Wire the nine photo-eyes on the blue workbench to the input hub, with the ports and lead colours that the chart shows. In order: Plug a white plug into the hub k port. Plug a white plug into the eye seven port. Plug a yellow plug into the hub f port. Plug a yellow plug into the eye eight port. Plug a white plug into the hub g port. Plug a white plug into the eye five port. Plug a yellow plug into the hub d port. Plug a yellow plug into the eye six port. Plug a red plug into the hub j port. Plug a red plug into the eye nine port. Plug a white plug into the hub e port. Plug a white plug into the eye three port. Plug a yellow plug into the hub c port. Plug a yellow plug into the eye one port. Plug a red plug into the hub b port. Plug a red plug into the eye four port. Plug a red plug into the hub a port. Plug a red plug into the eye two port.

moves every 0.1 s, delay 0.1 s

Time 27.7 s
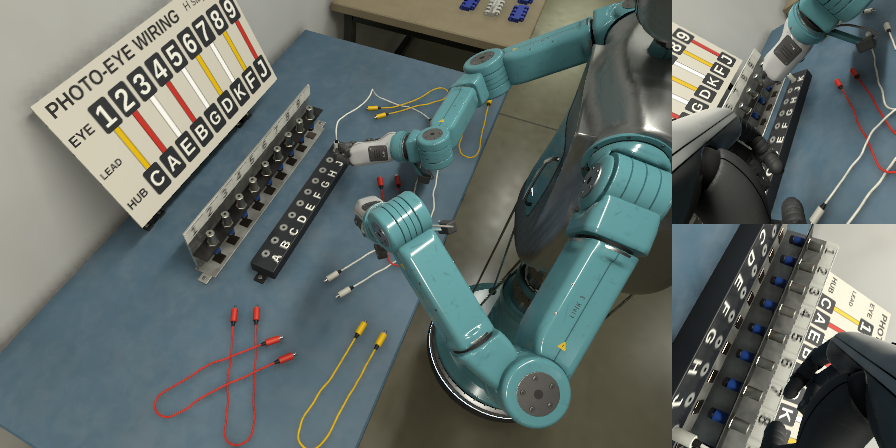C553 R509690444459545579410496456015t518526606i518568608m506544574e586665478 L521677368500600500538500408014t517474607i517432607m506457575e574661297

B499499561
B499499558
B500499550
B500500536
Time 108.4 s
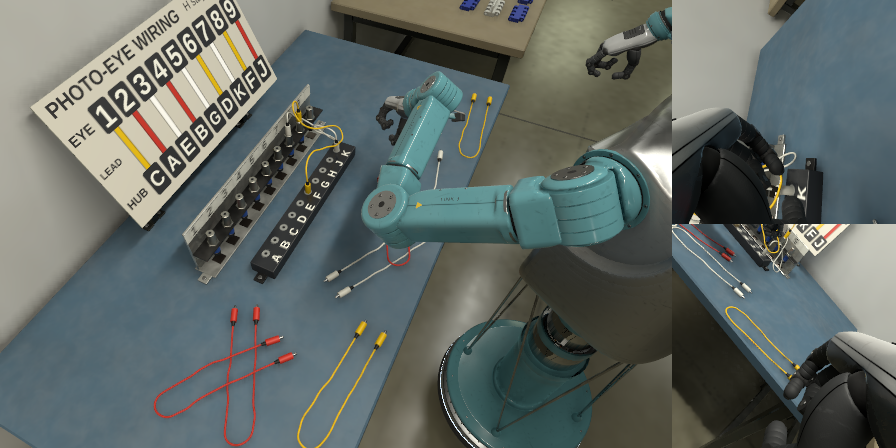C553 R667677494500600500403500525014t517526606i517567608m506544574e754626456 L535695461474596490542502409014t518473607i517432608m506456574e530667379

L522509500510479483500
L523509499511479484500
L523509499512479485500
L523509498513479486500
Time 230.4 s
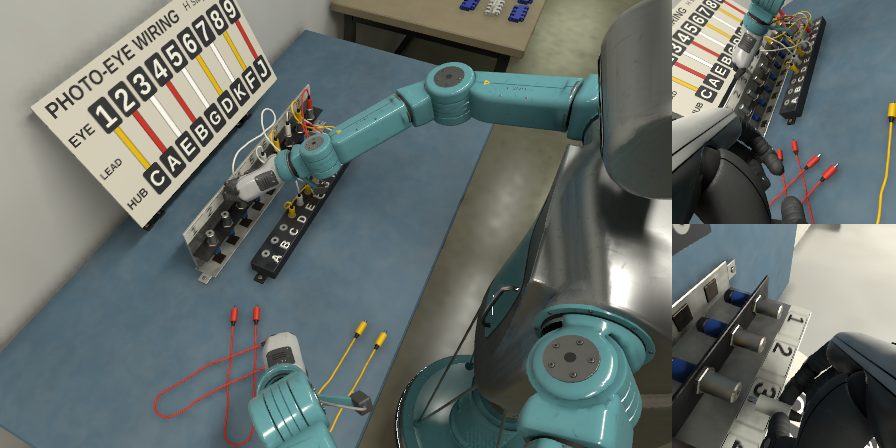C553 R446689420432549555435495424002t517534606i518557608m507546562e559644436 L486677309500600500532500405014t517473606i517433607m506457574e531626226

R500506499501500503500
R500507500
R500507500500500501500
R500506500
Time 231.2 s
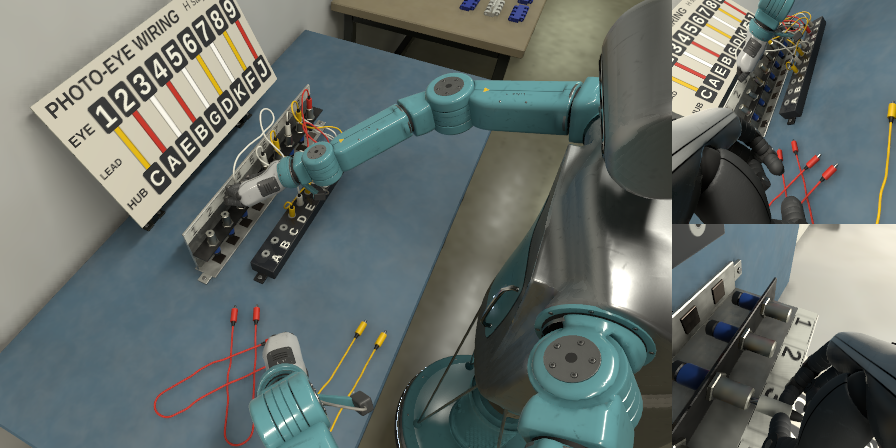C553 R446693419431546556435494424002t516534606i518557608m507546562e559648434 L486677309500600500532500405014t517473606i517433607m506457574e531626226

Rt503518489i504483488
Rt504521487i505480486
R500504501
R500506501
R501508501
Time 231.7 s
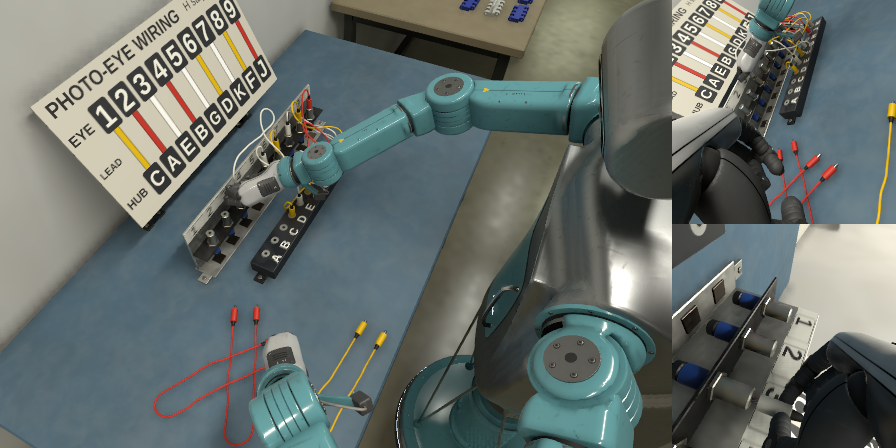C553 R446693419431546556435494424002t516535606i518557608m507546562e559649434 L486677309500600500532500405014t517473606i517433607m506457574e531626226

R501509502500500500500
R501510502
R500511502
R500512502
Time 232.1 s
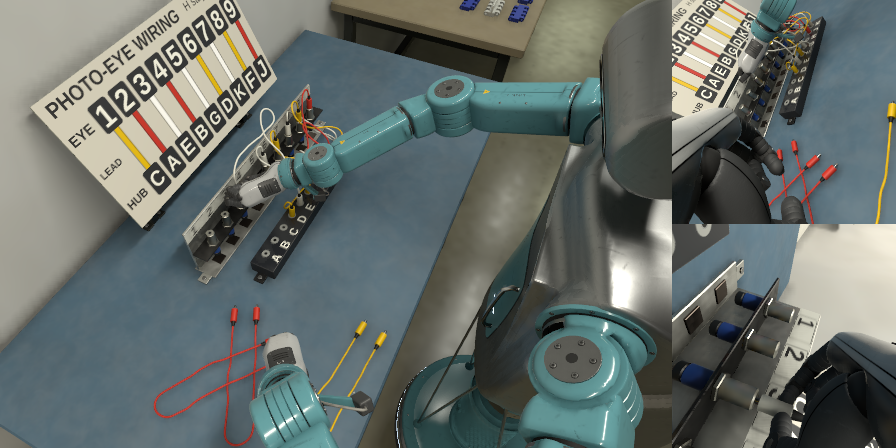C553 R446694420430545556435493424001t516535606i518557608m507546562e560650434 L486677309499600500532501405014t517473606i517433607m506457574e531626226

R501513502
hold
hold
R500507501
R500505500
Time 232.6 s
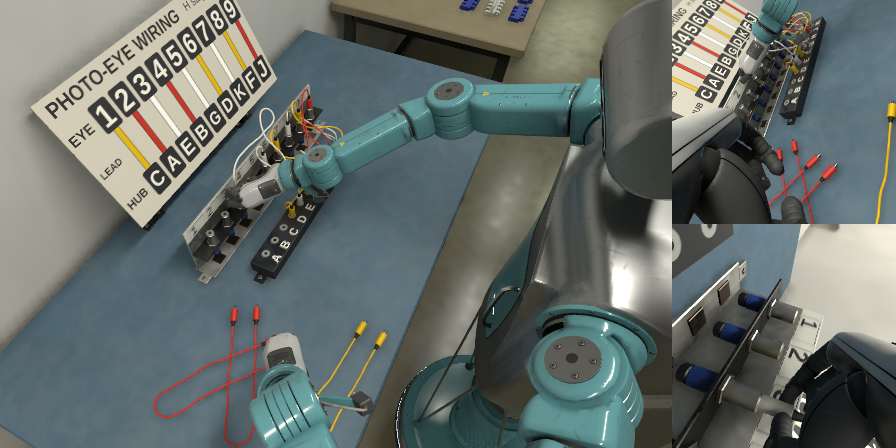C553 R446695420430545556435493424001t516535606i518557608m507546562e560651433 L486677309499600500532501405014t517473606i517433607m506457574e530626226

R500503500
R500502500
R500501500
hold
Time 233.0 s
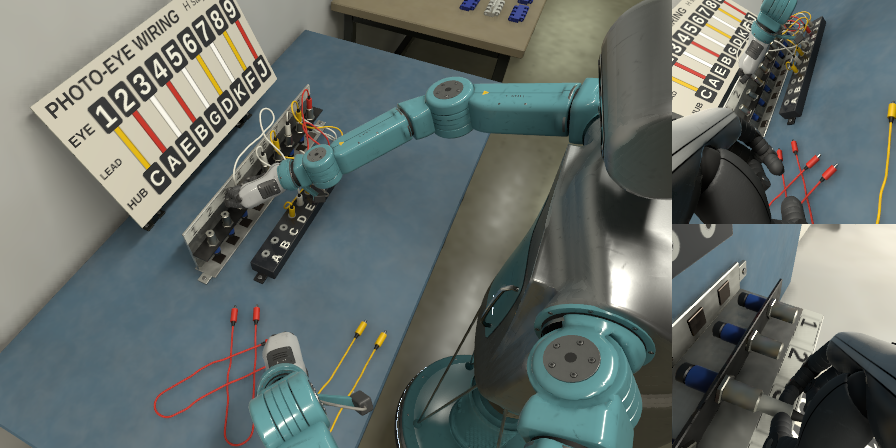C553 R446694420431546556435494424001t516535606i518557608m507546562e560650434 L486677309500600500532500405014t517473606i517433607m506457574e530626226

hold
Rt502511495i502489494
Rt499500500i500499500
Rt500499500i500501500
Rt500498500i500501500
Rt500498499i500501499
Rt501497500i500502500
Rt501497500i500503500
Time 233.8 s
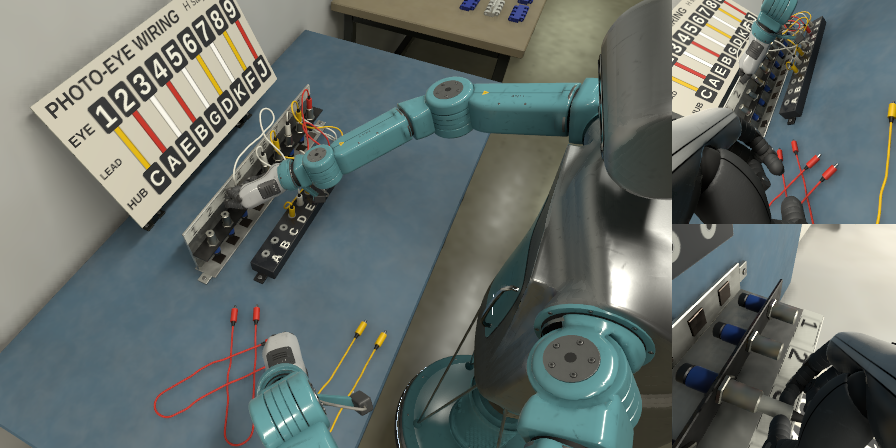C553 R446695419431546556435494424005t516532606i518559608m507546562e560650434 L486677309500600500532500405014t517473606i517433607m506457574e531626226

Rt500498500
R502499498t501500500i499503500m500499504 L502503502501498498500
R505497496m500498507 L504508507502495495500
R510493492t501499500i500503499m500498507 L509516513503490492500
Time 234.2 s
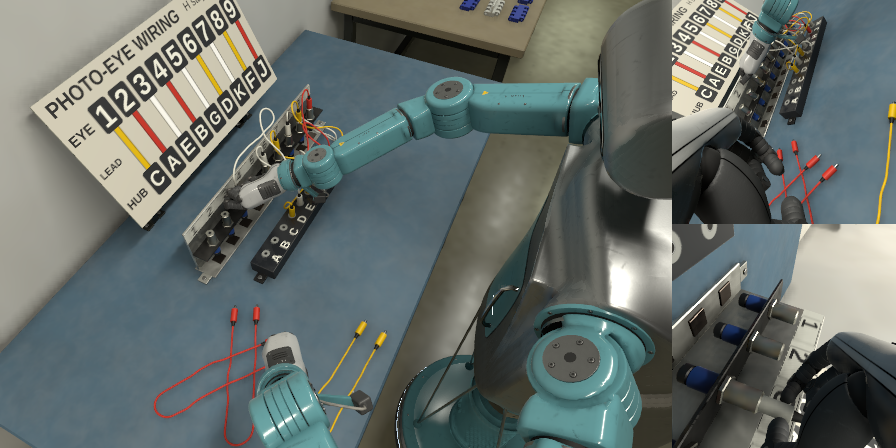C553 R447695419431546556435494424009t517530606i518563608m507545565e560650435 L486678310502600501534501406014t517473606i517433607m506457574e530626226

R516488487i500502499m500499507 L514525520506484487500
R522483484t500497500i500503499e507488518 L519531525508480485500
R528479482499501499500m499500503 L521534528510479485500
R533480488497502496500t500498500i500502500 L522535529511479485500
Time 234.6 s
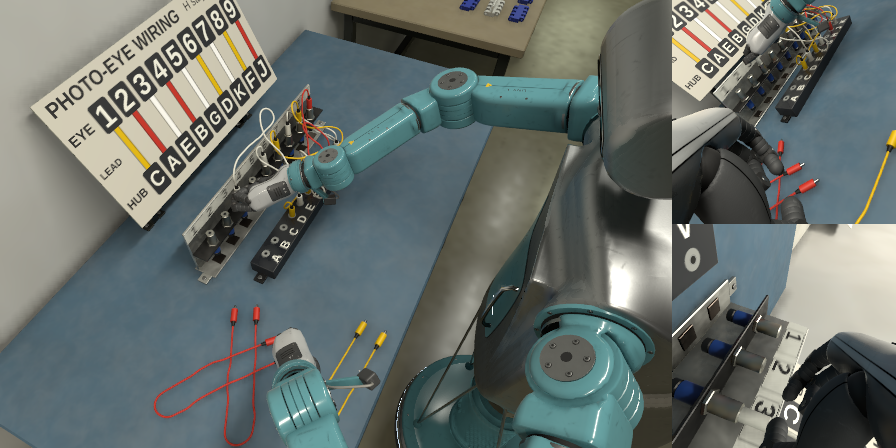C553 R455688413431546556435494424011t517528606i518566607m507543573e563646442 L494689320519597513556500417014t517473606i517433607m506457574e527632228

R538484500494504492500 L523535528512479486500
R541489511491506489500 L523536527512480488500
R544492518488508487500m500500501 L522537526512483490500
R545495522487508486500 L518533522510486493500
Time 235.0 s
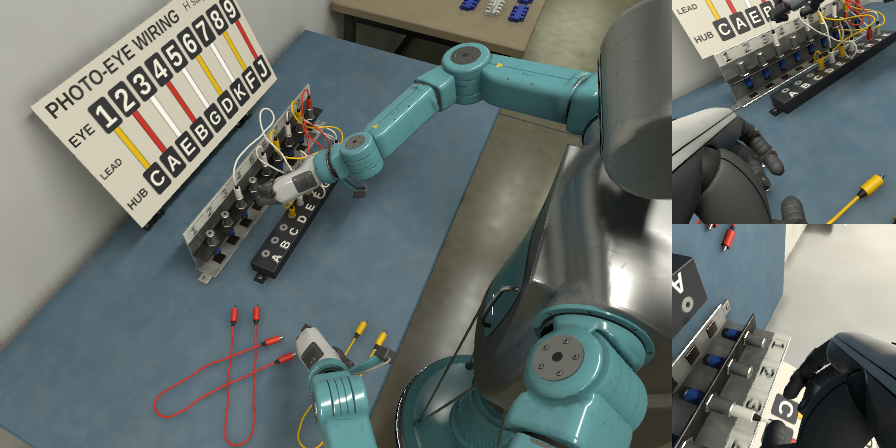C553 R472683414441559554429494429013t517527606i518567607m506543574e572639454 L504705333531588537578499437014t517473606i517433607m506457574e525643232

R545496524488507486500e530482527 L512524515507490496500
R545495524488507488500e533482526 L507514509504494498500
R546495523487508489500e536485524
R546496524487508489500
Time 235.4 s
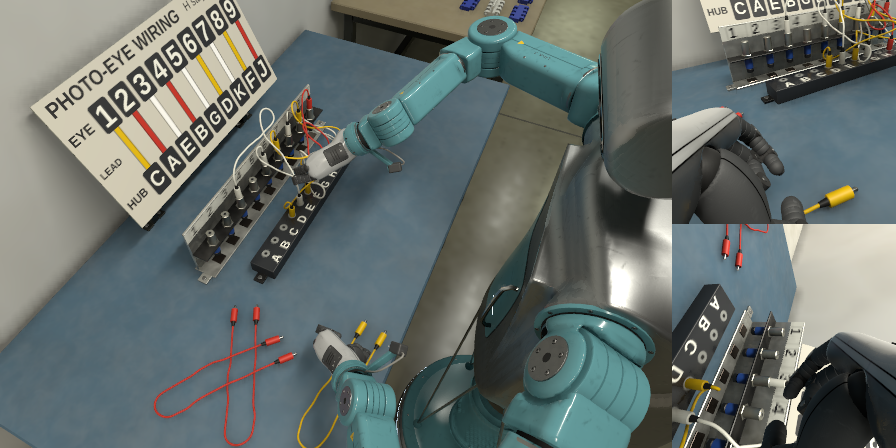C553 R493681423459578547421496438014t517527606i518567607m506543574e586632465 L509713339530582549585500447014t517473606i517433607m506457574e526652234

R545496524487507489500 L499500500
R545496524487507490500
R546495524487507490500
R546496524487507490500
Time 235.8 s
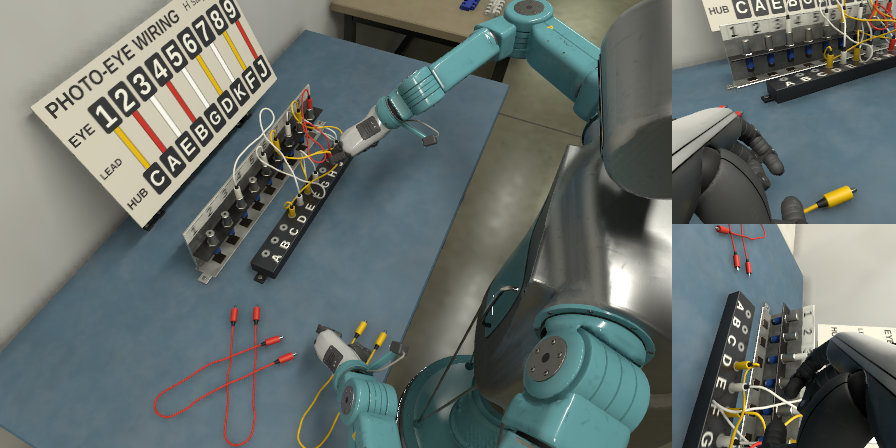C553 R513680433475591535415497448014t517527606i518567607m506543574e606629473 L509713339530582549585500447014t517473606i517433607m506457574e526652234

R546496524487508491500
R545496525487508492500
R545496525487507493500
R546497524487506494500
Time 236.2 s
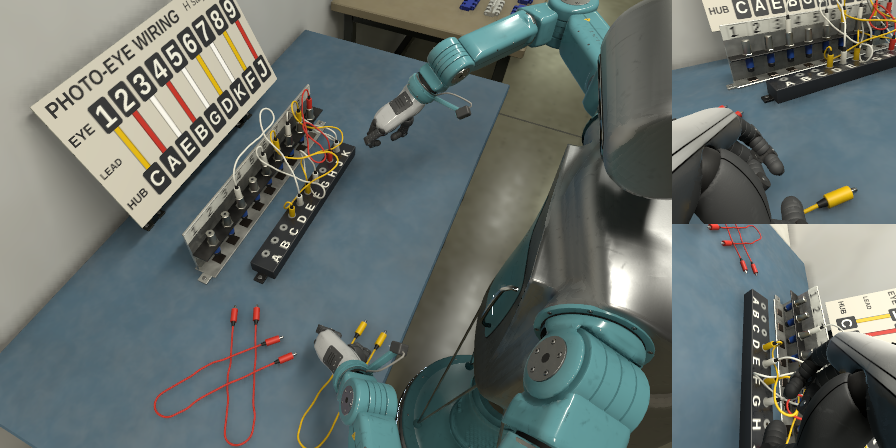C553 R534679443490598518410499457014t517527606i518567607m506543574e629627474 L509713339530582549585500447014t517473606i517433607m506457574e526652234

R545497524488506494500
R539497521490505495500
R528498516493504496500
R516499510495502497500
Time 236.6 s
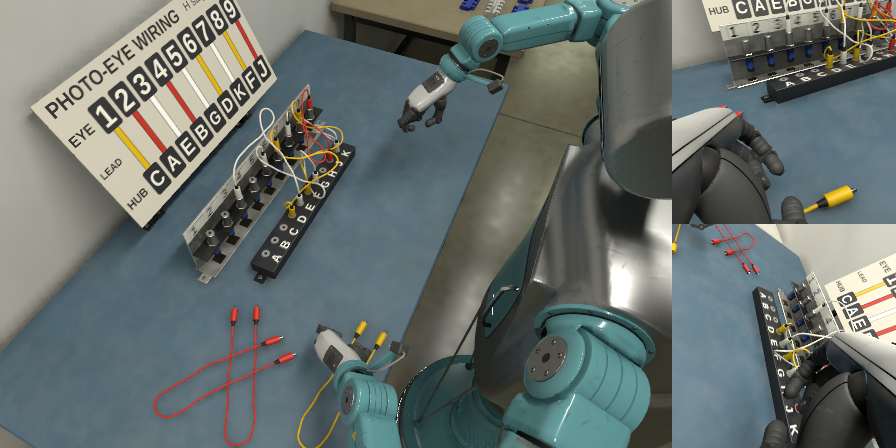C553 R552677451498600503406499465014t517527606i518567607m506543574e647626470 L509713339530582549585500447014t517473606i517433607m506457574e526652234

R506499504
hold
hold
hold
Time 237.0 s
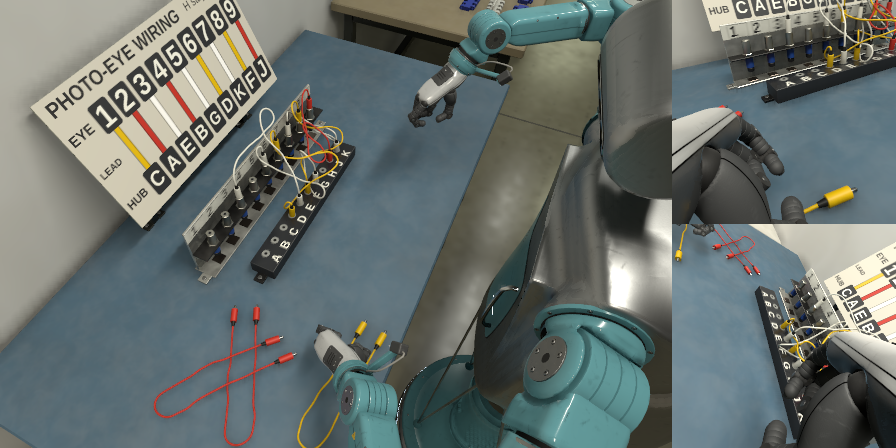C553 R555677452500600500406500465014t517527606i518567607m506543574e648626470 L509713339530582549585500447014t517473606i517433607m506457574e526652234

L502503504
L505507508
L508512514500499500500
L510516519
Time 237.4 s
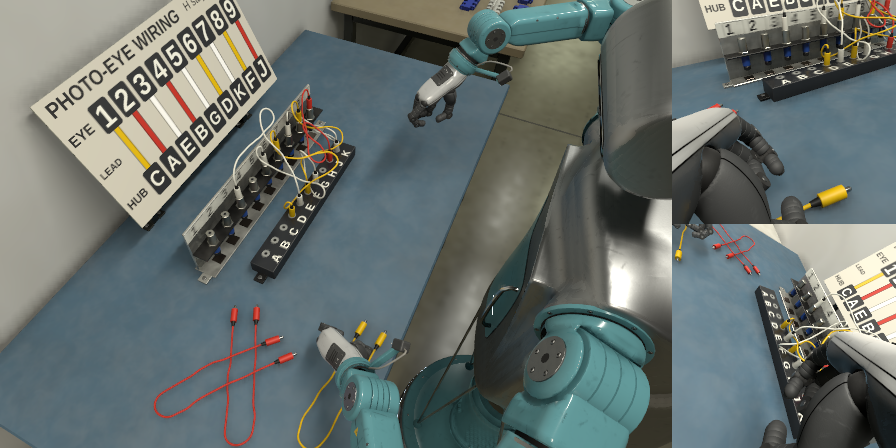C553 R555677452500600500406500466014t517527606i518567607m506543574e648626470 L511716343530582549585500448014t517473606i517433607m506457574e526657237

L510518519
L508517516
L506515510
L504512506
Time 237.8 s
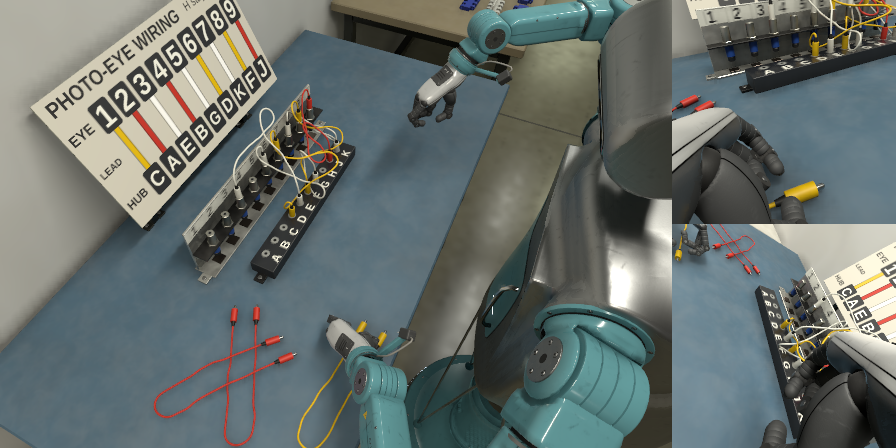C553 R555677452500600500406500466014t517527606i518567607m506543574e648626470 L514724349530582549585500448014t517473606i517433607m506457574e527666243

L502508503
L500505501
hold
hold
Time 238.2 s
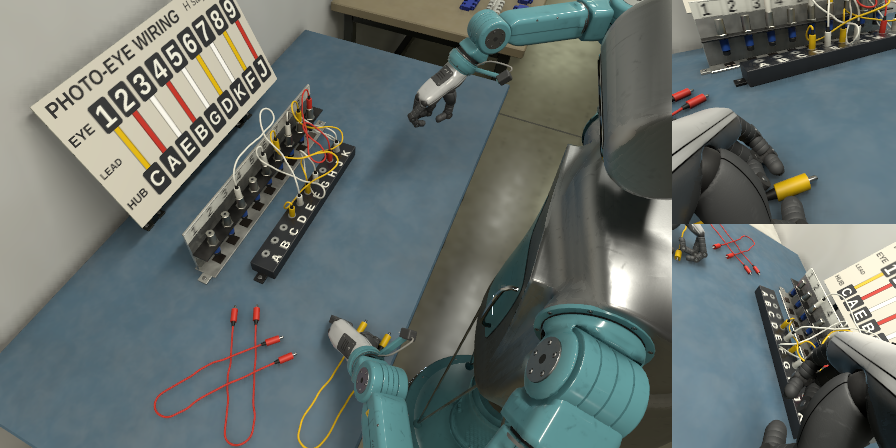C553 R555677452500600500406500466014t517527606i518567607m506543574e648626470 L515726350530582549585500448014t517473606i517433607m506457574e528668244

hold
hold
Lt500495500i500504500
hold
Li500505500
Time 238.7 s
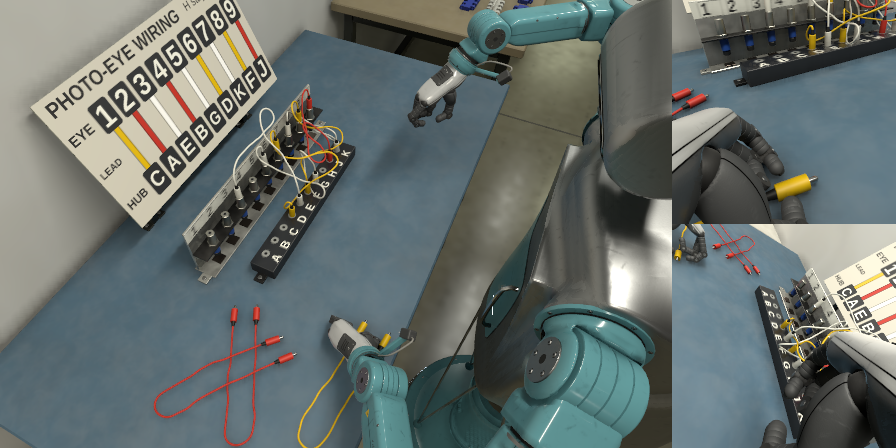C553 R555677452500600500406500466014t517527606i518567607m506543574e648626470 L515726350530582549585500448010t517471606i517435607m506457574e528668244

Li500505500
Li500505500
Lt500498500i500505500
Lt500497500i500505500
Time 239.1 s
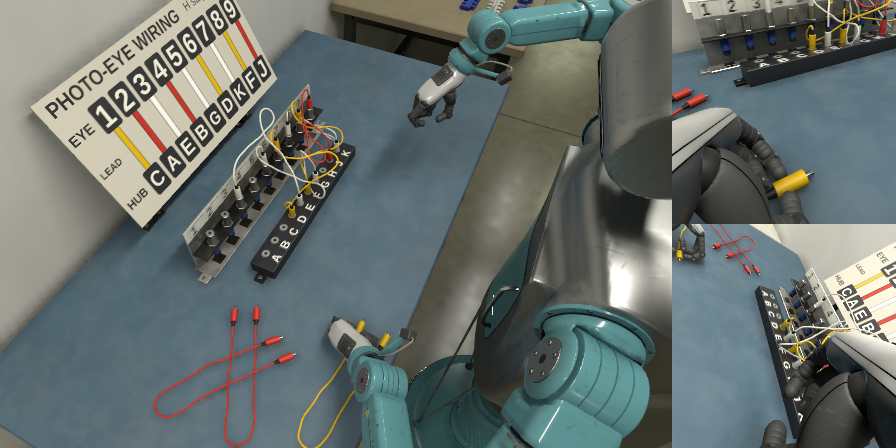C553 R555677452500600500406500466014t517527606i518567607m506543574e648626470 L515726350530582549585500448005t517468606i518440608m506457574e528668244

Lt500501500i500501500
Lt501493497i502507496m500500499
Lt502485492i503514491m500500497
Lt503479488i504518487
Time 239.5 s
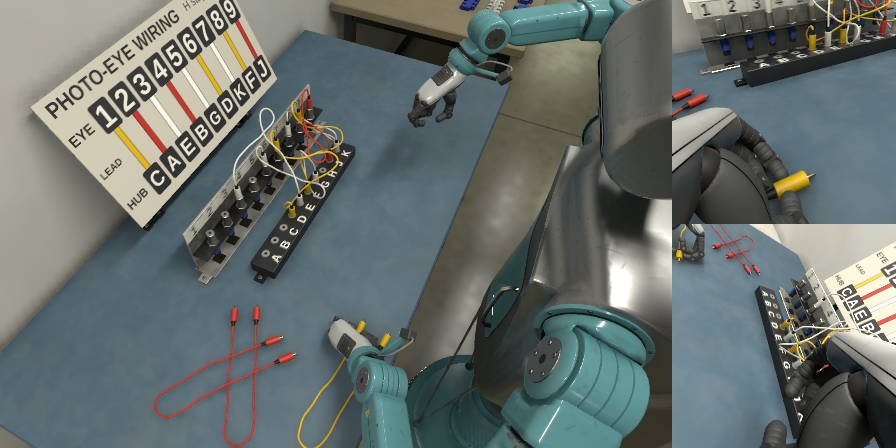C553 R555677452500600500406500466014t517527606i518567607m506543574e648626470 L514726350530582549585500448002t518467606i519443607m506456573e528668244

Lm500500497
L501497500t502483492i503517490m500500497
L501492500t502488494i503513492m500500497
L499484500t501492496i502510494m500500497
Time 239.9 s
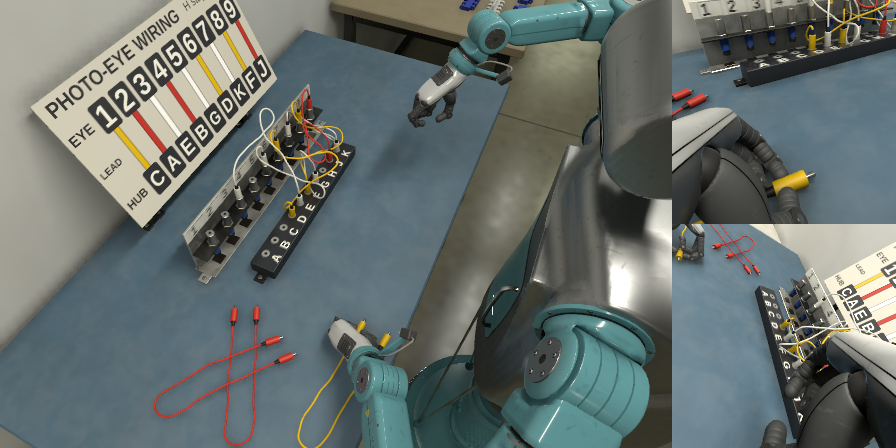C553 R555677452500600500406500466014t517527606i518567607m506543574e648626470 L515725350530582549585500448001t517465606i519443608m507456569e528668243

L498474502499501501500i502510494m500500497
L496466506496504502500m500500497e481483504
L493459511494508504500
L490454515492512506500t502489495i503512493m500499497
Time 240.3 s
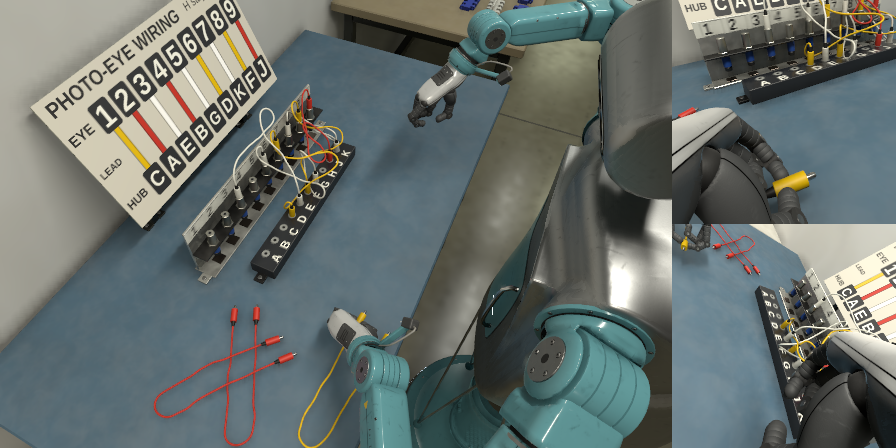C553 R555677452500600500406500466014t517527606i518567607m506543574e648626470 L513713352529585545583500445001t517466606i518443608m507456565e521661245

L490452517491513507500t502487493i503514491
L491452517491513508500t502486493
L491452517491514509500t502485492i503515490
L490457518491515510500
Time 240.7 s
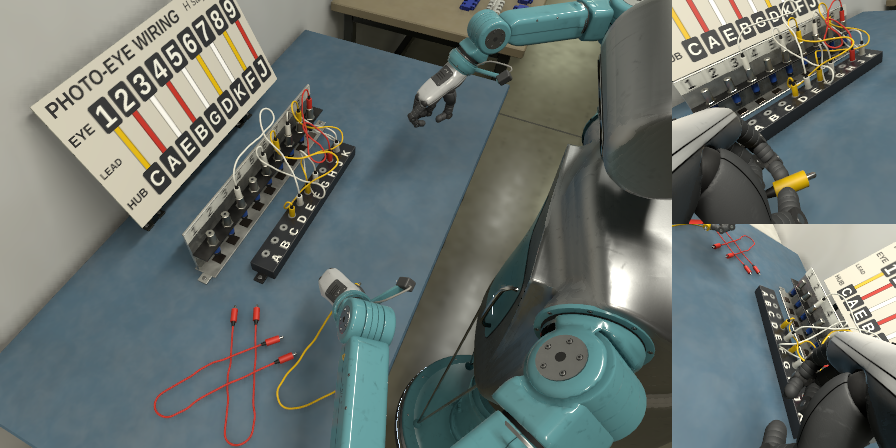C553 R555677452500600500406500466014t517527606i518567607m506543574e648626470 L509693358526592528571501430001t518465606i519443608m507455563e508654256

L489465519491516511500t502488494i503513492
L488477521491518513500t501492496i501510494m500499499
L488489522491520516500
L488497523492521519500t502489495i503512493e488488532
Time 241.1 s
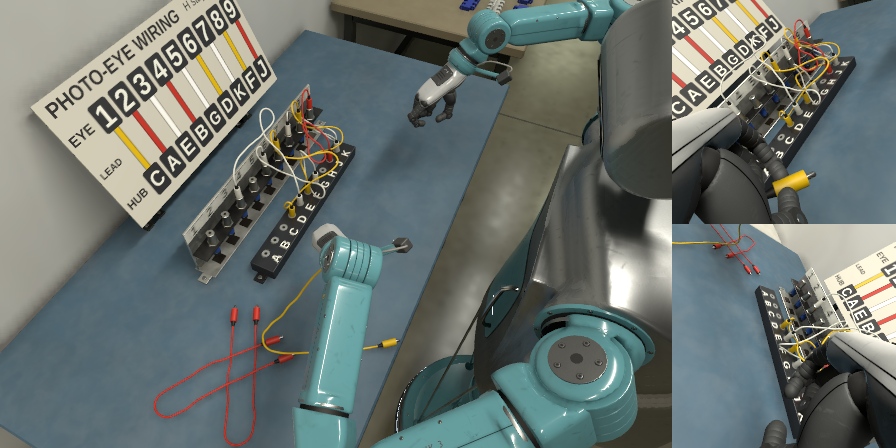C553 R555677452500600500406500466014t517527606i518567607m506543574e648626470 L504680366513599509550501414002t517466606i518443608m507455562e500647271

L488500523493522520500t502487493i503514491
L487500522494522520500t502485492i503515490m500500501
L488501522496522520500t502483491i504517488
L488501521499522521500t503481489i504519486
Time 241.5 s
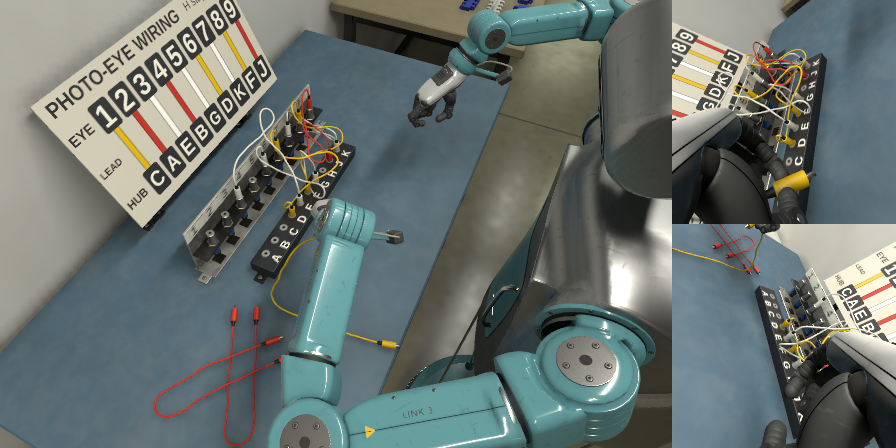C553 R555677452500600500406500466014t517527606i518567607m506543574e648626470 L497680375485599499519502402002t518465606i519443608m507454562e497644282

L488501520500522521500t503480488
L487501520502521521500
L487501520504521521500
L487502519505522520500
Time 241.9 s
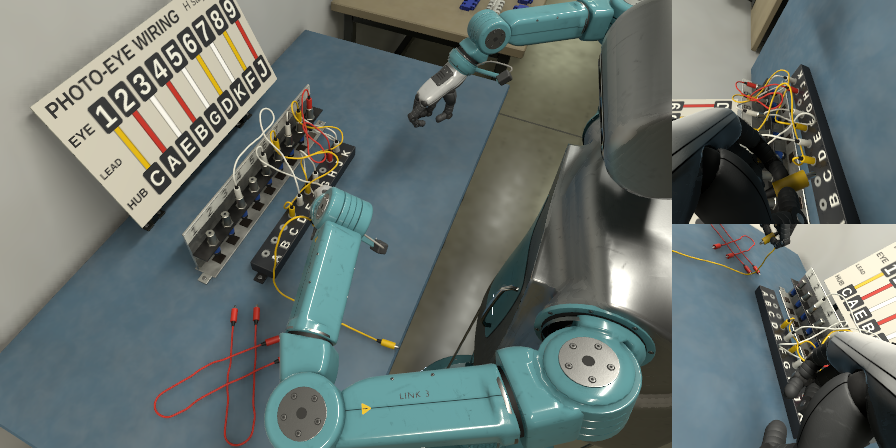C553 R555677452500600500406500466014t517527606i518567607m506543574e648626470 L491680385456589510486504401001t517465606i518443608m507454563e496643286

L487502519507522520500
L486506519508521519500
L484514520509519516500
L482523522509517514500
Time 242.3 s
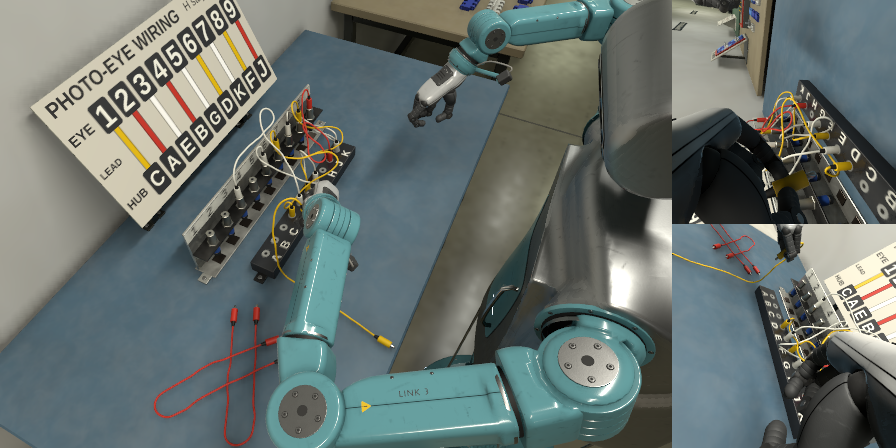C553 R555677452500600500406500466014t517527606i518567607m506543574e648626470 L484681395439571535454504411001t518465606i518443608m507454563e497646286

L482533525509516512500
L482538525508515510500
L482538524508512509500
L483533519507509507500e499484539
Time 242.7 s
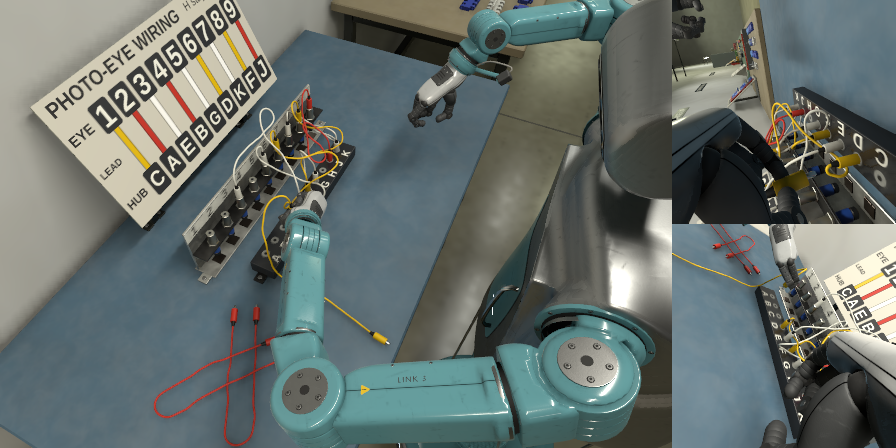C553 R555677452500600500406500466014t517527606i518567607m506543574e648626470 L476695406439555557434505425001t518465606i518443608m507454563e497644296

L487528513504505504500e502493535
L492522508502502502500e504502525
L495515505e504505515
L498508503500500500500t503482490e503504508
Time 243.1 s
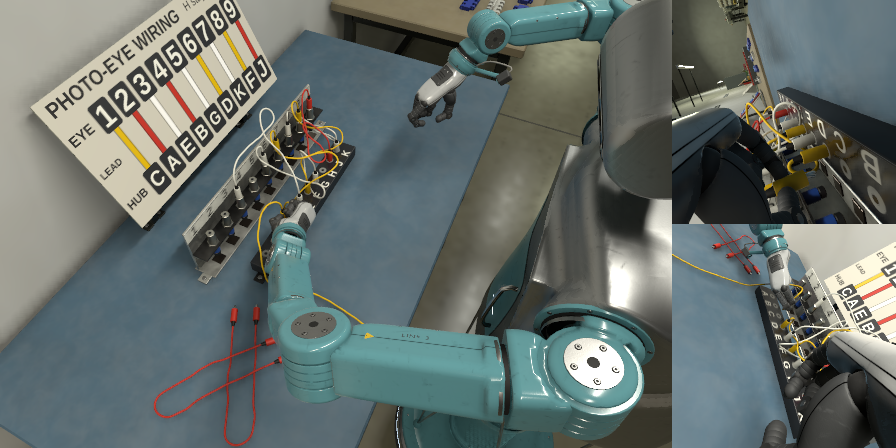C553 R555677452500600500406500466014t517527606i518567607m506543574e648626470 L471706412440548564429505430001t518465606i518443608m507454563e498643307

L499503501t502486493i503515490m500500499e501502503
Lt502491496i503512493m500500498e500501500
Lt502492497i502510494m500500499
R500500500
